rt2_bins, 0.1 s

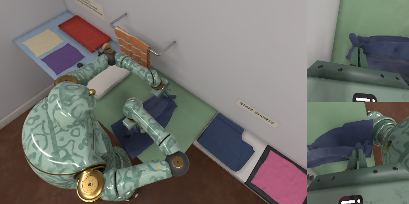R 307 -10 226, -3 4 -100, -94 -34 1, 7. L 569 129 163, 43 -14 -89, -85 -40 -34, 3. Base. Camera 236 -401 1129, 21 46 -86, 91 -42 -1

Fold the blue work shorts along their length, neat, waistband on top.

0 127 129 129 128 128 128 244 128 129 129 128 127 127 243 128 128 128
